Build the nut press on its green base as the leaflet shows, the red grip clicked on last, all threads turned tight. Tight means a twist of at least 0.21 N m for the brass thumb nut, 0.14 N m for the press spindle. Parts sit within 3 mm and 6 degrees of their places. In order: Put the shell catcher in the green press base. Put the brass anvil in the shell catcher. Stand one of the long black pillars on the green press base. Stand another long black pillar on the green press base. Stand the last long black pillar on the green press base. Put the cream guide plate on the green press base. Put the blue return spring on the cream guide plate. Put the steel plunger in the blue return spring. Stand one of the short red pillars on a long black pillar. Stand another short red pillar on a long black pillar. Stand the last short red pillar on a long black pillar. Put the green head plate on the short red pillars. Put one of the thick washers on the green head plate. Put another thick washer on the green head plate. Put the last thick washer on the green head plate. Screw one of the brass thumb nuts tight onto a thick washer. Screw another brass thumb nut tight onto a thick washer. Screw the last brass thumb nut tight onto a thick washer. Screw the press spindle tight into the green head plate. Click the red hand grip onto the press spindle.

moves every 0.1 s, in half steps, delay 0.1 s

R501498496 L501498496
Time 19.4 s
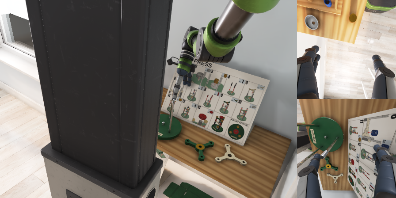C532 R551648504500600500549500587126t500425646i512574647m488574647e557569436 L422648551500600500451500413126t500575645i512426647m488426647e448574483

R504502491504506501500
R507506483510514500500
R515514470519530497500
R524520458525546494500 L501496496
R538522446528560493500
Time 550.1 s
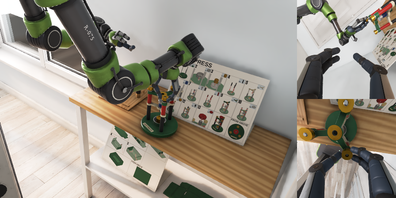C532 R530640475500600500592500461020t500481646i512518647m488519647e482589410 L490611537557485419561573529032t500525646i512476647m488476647e409594501

R498500498500578500500t500513494i500490496m500490496
R498500498500604500500t500517492i500487495m500487495
R500498498502614500500
R500498498502618500500t500515494i500487495m500488496
R501498496502618498500
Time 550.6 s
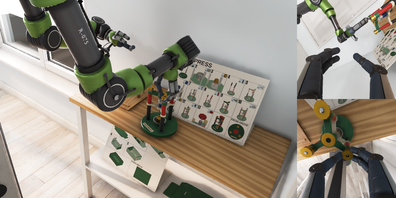C532 R530640476500600499561499421017t500483645i512517646m488517646e477592404 L490611537557485419561573529032t500525646i512476647m488476647e409594501

R501498496500620498500
R499498496500620498500
R499498496502620498500
R499496496502612498500
R498496498502580498500
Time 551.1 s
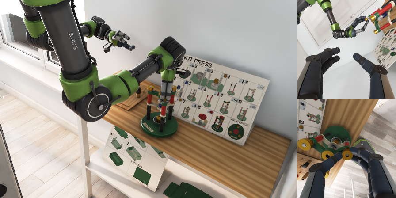C532 R530640476499600499481499402017t500483645i512516646m488517646e467595397 L490611537557485419561573529032t500525646i512476647m488476647e409594501

R498496498502544498500
hold
hold
hold
hold
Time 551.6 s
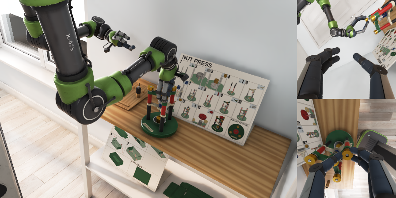C532 R530640476500600501448500415017t500483645i512516646m488517646e464596395 L490611537557485419561573529032t500525646i512476647m488476647e409594501

R498498498498494500500t500508497i500494498m500494498
R498498498500484500500t500499500i500499500m500499500
R496498497500454500500t500498500i500501500m500501500
R496498497500420500500t500498500i500503500m500503500
R498498498500396500500t500498500i500503500m500504500
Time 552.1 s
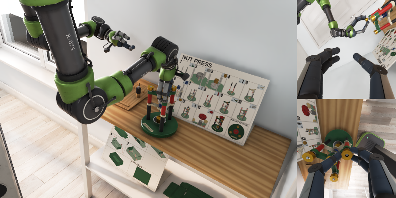C532 R530640475500600500461500408020t500480645i512517647m488517646e465596396 L490610537557485419561573529032t500525646i512476647m488476647e409594501

R498498498500384500500
R498498498502382500500
R498498500502380500500
R498498498502382500500
R498498498502382500500i500501500
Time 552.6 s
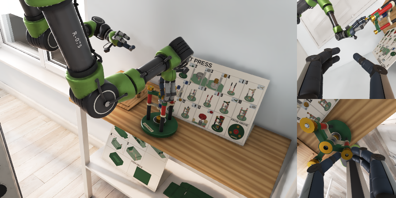C532 R529640475500600499540499408025t500478645i512520647m488521647e472594400 L490611537557485419561573529032t500525646i512476647m488476647e409594501

R498498498502382500500t500499500
R500496498500388502500
R498496498500418502500i500501500
Rm500501500
hold
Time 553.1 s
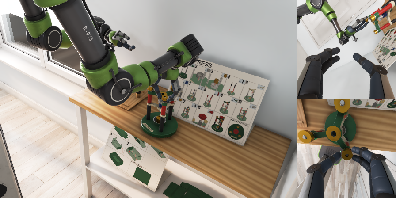C532 R530640475500600500592500462027t500478645i512521647m488521647e482589410 L490611537557485419561573529032t500525646i512476647m488476647e409594501

R498500498500496500500
hold
hold
hold
hold
R498498498500502500500t500504500i500495500m500496500
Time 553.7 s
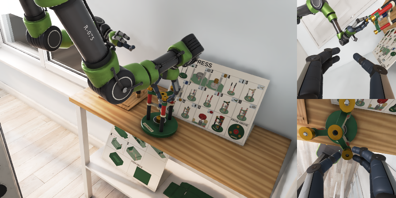C532 R529640475500600500593500463027t500478645i512522647m488522647e482589410 L490611537557485419561573529032t500525646i512476647m488476647e409594501

R498498498500504500500t500505500m500495500
R498498498500508500500i500495500m500495500
R498498498500516500500t500505500i500494500m500499500
R498498498500546500500t500505498i500495498m500496498
R498500498500578500500t500511495i500491496m500491496
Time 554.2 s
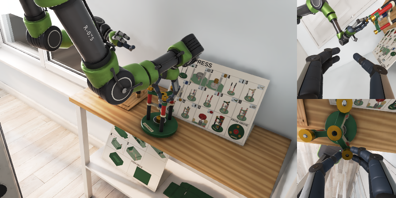C532 R530640475500600500591500458020t500481646i512517647m488520647e482589410 L490611537557485419561573529032t500525646i512476647m488476647e409594501

R498500498500604500500
R500498498500614500500t500510496m500491498
R501498496502618500500t500512495i500490496m500491497
R499496496502618498500t500513495i500489496m500490497
R499498496502620498500t500514494m500489496
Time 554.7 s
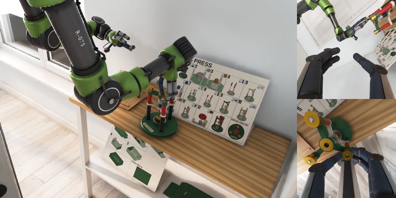C532 R530640476499600499539500408017t500483645i512516646m488517646e475593402 L490611537557485419561573529032t500525646i512476647m488476647e409594501

R498498498500620498500
R499498496500620498500
R499496496502612498500
R498496498502580498500
R498496498502544498500
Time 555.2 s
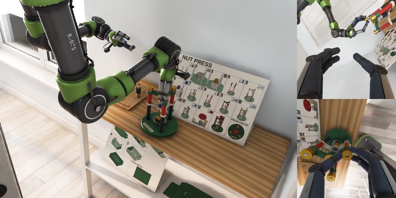C532 R530640475499600500454500411017t500482644i512516646m488517646e465596396 L490611537557485419561573529032t500525646i512476647m488476647e409594501

hold
hold
hold
hold
R498496498500494500500t500507497i500495498m500495498
R498498498500484500500t500499500i500499500m500499500
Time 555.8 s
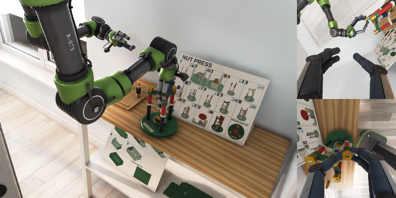C532 R530640475500600500448500415017t500483644i512516646m488517646e464596395 L490611537557485419561573529032t500525646i512476647m488476647e409594501

R496498497500452500500t500498500i500501500m500501500
R496498497500420500500t500498500i500503500m500503500
R496498497500396500500t500499500
R498498500500386500500
R498498498502382500500
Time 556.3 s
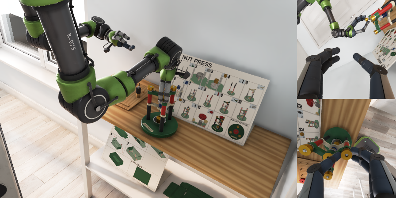C532 R530640475500600499490499400024t500479645i512519646m488520646e468595398 L490611537557485419561573529032t500525646i512476647m488476647e409594501

R500498500502380500500
R500498498502380500500
R498498498502382500500
R498498498502382500500
R498498498500388502500
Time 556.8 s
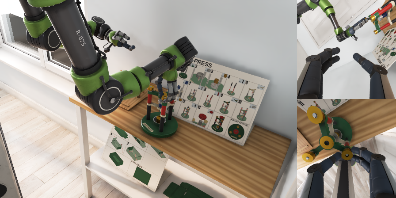C532 R530640475500600500562499421024t500479645i512520646m488520646e476592404 L490611537557485419561573529032t500525646i512476647m488476647e409594501

R498496498500418502500
hold
Rt500499500i500501500
Rm500501500
hold
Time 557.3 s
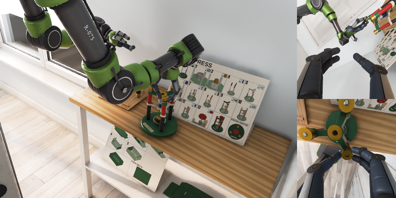C532 R529640475500600500593500463024t500479645i512520646m488520646e482589410 L490611537557485419561573529032t500525646i512476647m488476647e409594501

Ri500501500
Rt500503501i500496501m500497501
R500500498500502500500
R498500498500506500500t500504500i500495500m500496500
R498500498500510500500t500505500i500494499m500498500
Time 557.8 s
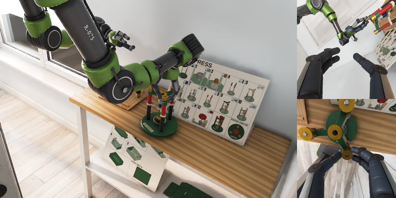C532 R530640475500600500593500463022t500480646i512518647m488519647e483589410 L490611537557485419561573529032t500525646i512476647m488476647e409594501

R498498498500530498500t500504499i500496499m500497499
R498498498500562498500t500510496i500492497m500492497
R500500498500592500500t500511495i500491496m500490496
R500498498502610500500m500491497
R500498498502616500500t500511495i500490496m500491497
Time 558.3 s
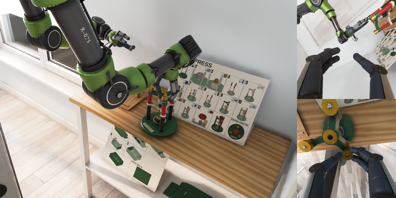C532 R530640476500600499573499432017t500483645i512516647m488517646e479591407 L490611537557485419561573529032t500525646i512476647m488476647e409594501

R498498498502618498500t500513495i500489496m500490497
R498498498500618500500t500515494i500488496m500489496
R498498498500620498500
R498496498502620498500
R499496496502618498500
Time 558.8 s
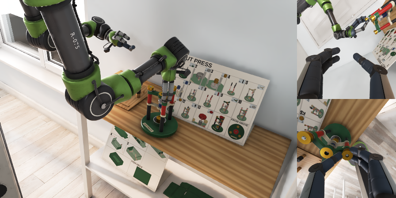C532 R530641476499600499489499401017t500482645i512516646m488517646e468595397 L490611537557485419561573529032t500525646i512476647m488476647e409594501

R498496498502598498500
R498496498502562498500
hold
hold
hold
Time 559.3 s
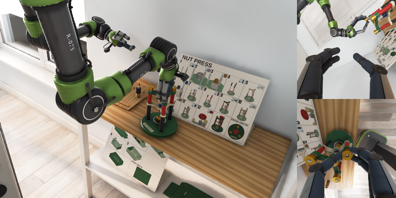C532 R530640475500600501448500415017t500482645i512516646m488517646e464596395 L490611537557485419561573529032t500525646i512476647m488476647e409594501

hold
R498498498498494500500t500511496i500491497m500492498
R498498498500484500500t500504499i500497499m500497499
R496498497500452500500t500499500i500501500m500501500
R496498497500420500500t500498500i500502500m500502500
R496498497500396500500t500497500i500503500m500503500
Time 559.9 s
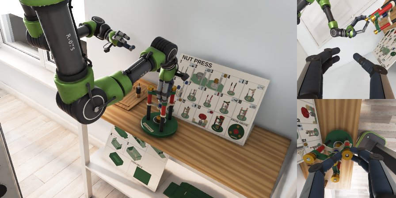C532 R530640475500600500456500410019t500481645i512517647m488517646e465596396 L490611537557485419561573529032t500525646i512476647m488476647e409594501

R498498498500386500500
R498498498502382500500
R500498500502380500500
R500498498502380500500t500501500
R498498498502380500500i500502500
